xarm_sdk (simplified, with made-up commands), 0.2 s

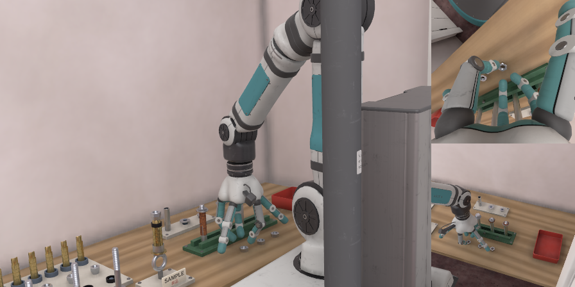R 351 -98 859, 0 0 -100, 100 -6 0, 31, tips 0 -24 147, 109 -36 132, 13 19 147, -14 19 146, -112 -36 130. Camera -417 850 1337, 65 -73 -20, -76 -65 -5
arm.set_servo_cartesian([350.8, -97.7, 859.3, 179.9, 0.0, 86.7])
arm.set_gripper_position(165)
arm.move_thumb(0.0, -23.7, 147.0)
arm.move_index(109.1, -35.5, 132.1)
arm.move_middle(13.4, 18.6, 146.6)
arm.move_ring(-13.9, 18.8, 146.1)
arm.move_little(-111.7, -36.5, 130.2)

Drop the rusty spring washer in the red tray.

arm.set_servo_cartesian([351.0, -97.2, 904.0, 180.0, 0.0, 86.7])
arm.move_thumb(0.0, -22.5, 146.8)
arm.move_index(111.8, -36.4, 129.5)
arm.move_middle(14.1, 19.3, 145.9)
arm.move_ring(-13.9, 19.0, 146.1)
arm.move_little(-112.5, -36.7, 129.1)
